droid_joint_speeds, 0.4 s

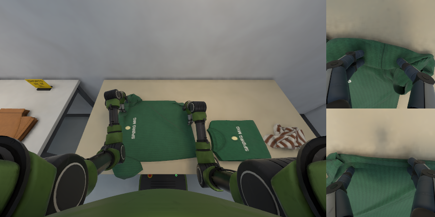R joints -3 1 106 9 -69 166, 533 -181 825, 0 0 -100, -96 -28 0, 121, tips 0 -70 145, 12 68 146, -12 69 147. L joints 11 15 89 12 -65 162, 621 309 826, 0 0 -100, 100 -9 0, 73, tips 0 46 145, 12 -45 147, -12 -45 147. Torso joints 614. Base. Head 0 57. Camera 104 1 1606, 54 0 -84, 0 -100 0

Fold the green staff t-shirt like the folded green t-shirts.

[0.00, 0.00, -0.01, 0.00, 0.01, 0.00, 0.04, 0.000, 0.000, 0.000, 0.000, 0.000, 0.000, 0.000, 0.000, 0.000, 0.00, 0.00, -0.01, 0.00, 0.01, 0.00, 0.42, 0.000, 0.000, 0.000, 0.000, 0.000, 0.000, 0.000, 0.000, 0.000, 0.000, 0.000, 0.000, 0.000, 0.00, 0.00]
